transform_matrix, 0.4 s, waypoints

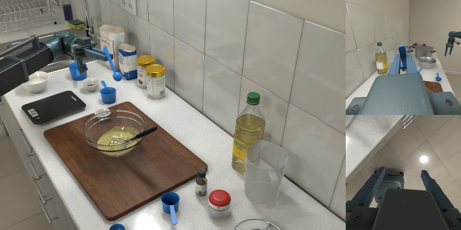R 732 -198 985, -1 0 -100, -3 -100 0, 80. L 395 637 1238, 86 -51 6, -51 -85 10, 11. Camera 835 -404 1748, -18 82 -55, 98 21 -1
right matrix: 0.999 -0.034 -0.005 0.732 -0.034 -0.999 -0.002 -0.198 -0.005 0.002 -1.000 0.985; gripper: 0.080
left matrix: -0.005 -0.511 0.859 0.395 0.116 -0.854 -0.507 0.637 0.993 0.097 0.064 1.238; gripper: 0.011

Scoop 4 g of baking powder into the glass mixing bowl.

right matrix: 1.000 -0.026 -0.004 0.732 -0.026 -1.000 -0.001 -0.198 -0.004 0.001 -1.000 0.986
left matrix: 0.273 -0.150 0.950 0.428 0.314 -0.920 -0.236 0.674 0.909 0.363 -0.204 1.178; gripper: 0.000
